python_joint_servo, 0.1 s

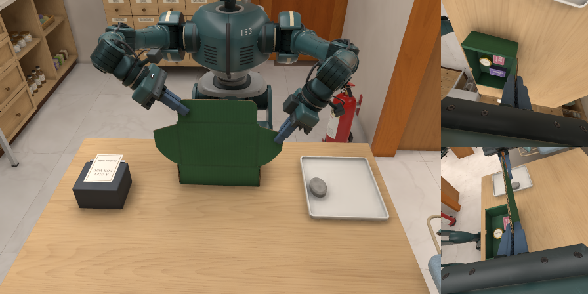R joints 110 18 -96 36 -32 88 -66, 611 -81 259, -2 76 -65, 100 1 -2, 3. L joints 100 25 -79 45 -66 96 -63, 608 157 178, -1 -50 -86, 100 1 -1, 3. Torso joints 279. Base. Camera 1361 76 742, -78 -7 -62, -8 100 -2
right.servo_j([1.916, 0.322, -1.683, 0.629, -0.565, 1.531, -1.157])
right.gripper.move(0.003)
left.servo_j([1.751, 0.434, -1.376, 0.781, -1.150, 1.676, -1.106])
left.gripper.move(0.003)
torso.move(0.279)
base.move(0.000, 0.000, 0.000)

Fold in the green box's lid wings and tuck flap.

right.gripper.move(0.004)
left.servo_j([1.752, 0.428, -1.377, 0.767, -1.151, 1.679, -1.111])
left.gripper.move(0.004)
